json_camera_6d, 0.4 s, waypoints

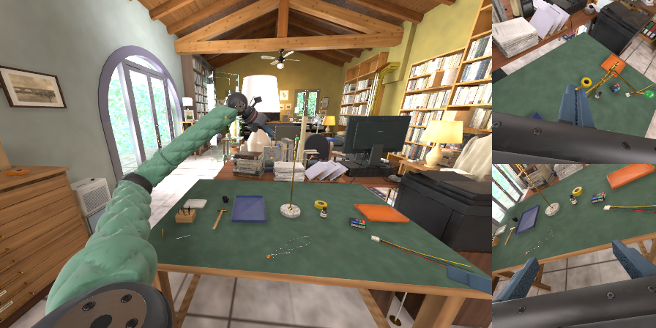R 426 207 291, -14 19 97, 97 22 10, 110. L 115 -142 753, 72 43 55, 48 25 -84, 0. Camera 489, 0 -96 -30
{"right": {"position": [0.426, 0.207, 0.291], "rotation": [0.191, -0.959, 0.211, 0.971, 0.216, 0.101], "gripper": 0.110}, "left": {"position": [0.115, -0.142, 0.753], "rotation": [0.500, -0.866, 0.029, 0.485, 0.252, -0.837], "gripper": 0.000}}

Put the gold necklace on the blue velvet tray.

{"right": {"position": [0.426, 0.206, 0.291], "rotation": [0.191, -0.959, 0.209, 0.971, 0.215, 0.101], "gripper": 0.110}, "left": {"position": [0.062, -0.124, 0.779], "rotation": [0.485, -0.873, 0.054, 0.527, 0.243, -0.814], "gripper": 0.000}}
